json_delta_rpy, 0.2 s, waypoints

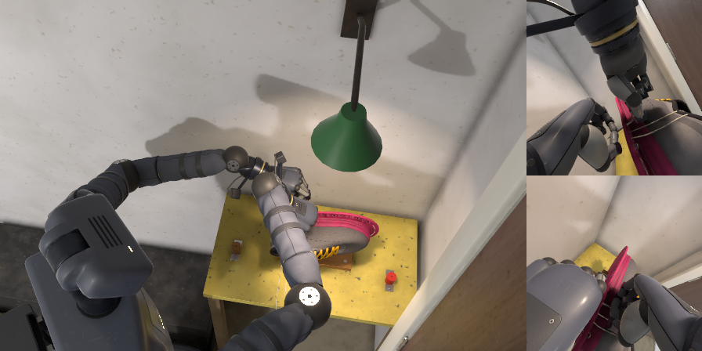R 562 101 211, -2 14 -99, 77 -63 -10, 0, tips 18 39 106, 20 50 108, 6 44 69, -10 41 61, -22 40 56. L 598 142 212, 33 -45 -83, -63 55 -55, 0, tips 18 -39 106, 19 -51 108, 6 -44 68, -10 -41 61, -22 -40 55. Base. Camera 119 -448 1487, 28 47 -83, 87 -50 1

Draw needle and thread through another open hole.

{"right": {"position": {"x": -3.0, "y": 2.6, "z": 0.8}, "rotation": {"roll": 0.0, "pitch": -0.1, "yaw": -0.1}, "thumb": {"thumb_x": 0.9, "thumb_y": 4.1, "thumb_z": -2.1}, "index": {"index_x": 1.0, "index_y": -6.0, "index_z": -4.0}, "middle": {"middle_x": -0.2, "middle_y": 0.1, "middle_z": -0.3}, "ring": {"ring_x": -0.7, "ring_y": 0.4, "ring_z": -0.7}, "little": {"little_x": 0.5, "little_y": 0.9, "little_z": -0.8}}, "left": {"position": {"x": 0.6, "y": 0.2, "z": -0.3}, "grip": 0.01, "thumb": {"thumb_x": -0.1, "thumb_y": -2.4, "thumb_z": -0.8}, "index": {"index_x": 1.1, "index_y": 5.0, "index_z": -3.7}, "middle": {"middle_x": -0.1, "middle_y": -0.2, "middle_z": 0.4}, "ring": {"ring_x": -0.1, "ring_y": 0.1, "ring_z": 0.0}, "little": {"little_x": 0.4, "little_y": -0.1, "little_z": 0.1}}, "base": {"forward": 0.0, "left": 0.0, "turn_left": -0.1}}
